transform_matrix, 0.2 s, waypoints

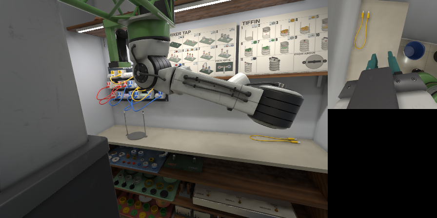R 656 -408 200, 25 -47 -85, -92 -38 -6, 33. Base. Camera -167 -233 476, 90 36 -26, 35 -93 -7
matrix: 0.292 -0.924 0.247 0.656 -0.799 -0.377 -0.468 -0.408 0.526 -0.061 -0.849 0.200; gripper: 0.033
base: 0.000 0.000 0.000

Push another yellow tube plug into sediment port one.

matrix: 0.292 -0.924 0.247 0.656 -0.799 -0.377 -0.468 -0.408 0.526 -0.061 -0.848 0.201
base: 0.018 -0.034 0.000
